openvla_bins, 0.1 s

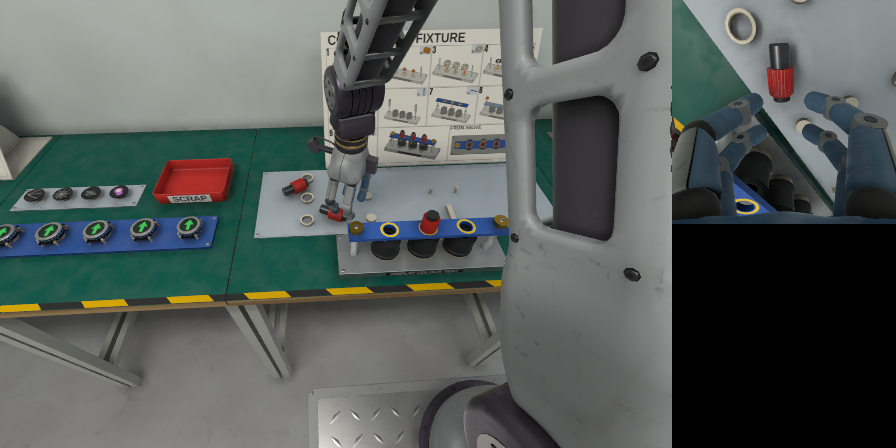R 27 -48 658, 0 63 77, 44 -70 57, 39, tips 18 -27 147, 18 28 146, -18 27 147, -18 -27 147. Base. Head -4 51. Camera 546, 0 -63 -78

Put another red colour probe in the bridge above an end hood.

128 128 128 129 127 128 78 128 128 128 128 128 128 128 128 128 128 128 128 128 128 128 128 128
